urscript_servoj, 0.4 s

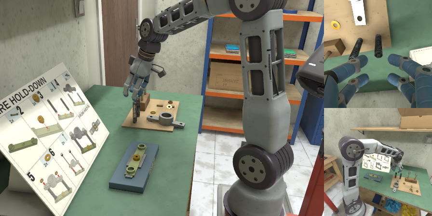R joints 35 7 109 11 48 -123, 764 -270 133, 31 -5 -95, 15 99 0, 32, tips 18 -24 147, 18 24 147, -18 24 147, -18 -24 147. Torso joints 245. Base. Camera 491 690 533, 15 -90 -42, -98 -18 3
servoj([0.6114, 0.1289, 1.8970, 0.1841, 0.8388, -2.1413])
rq_move(190)
set_thumb([0.018, -0.024, 0.147])
set_index([0.018, 0.024, 0.147])
set_middle([-0.018, 0.024, 0.147])
set_ring([-0.018, -0.024, 0.147])
set_torso([0.245])
set_base([0.000, 0.000, 0.0000])

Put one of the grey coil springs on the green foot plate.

servoj([0.6022, 0.1698, 1.9325, 0.1949, 0.7627, -2.1503])
set_index([0.018, 0.023, 0.147])
set_ring([-0.018, -0.025, 0.147])
set_base([0.000, 0.000, -0.0002])
